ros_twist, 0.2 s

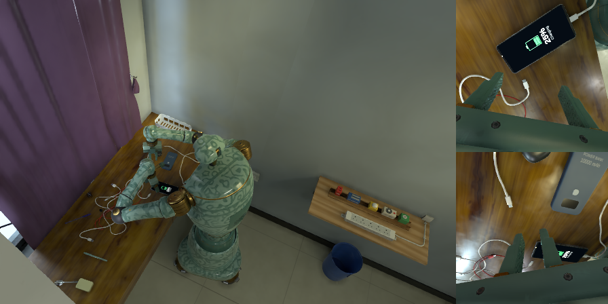R 539 48 359, -19 15 -97, -59 -81 -1, 25. L 387 169 366, -5 -13 -99, -95 30 1, 85. Base. Camera -486 778 2120, 33 -51 -80, -73 -67 12

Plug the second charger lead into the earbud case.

right_twist: {linear: {x: 0.000, y: 0.000, z: 0.000}, angular: {x: 0.00, y: 0.00, z: 0.00}}
right_gripper: {position: 0.025}
left_twist: {linear: {x: 0.000, y: 0.000, z: 0.000}, angular: {x: 0.00, y: 0.00, z: 0.00}}
left_gripper: {position: 0.085}
cmd_vel: {linear: {x: 0.101, y: 0.032}, angular: {z: -0.05}}
